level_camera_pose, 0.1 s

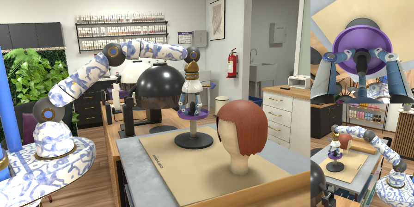R 153 276 959, 0 100 1, -59 1 -81, 36, tips 0 -27 146, 22 13 146, -23 13 146. Base. Camera 433, -1 23 97, 100 6 0
R538569490500600501441501419036t500500500i500500500m500500500 B500500500

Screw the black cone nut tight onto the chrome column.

R538569490500600501412500453022t500512495i482491491m515490492
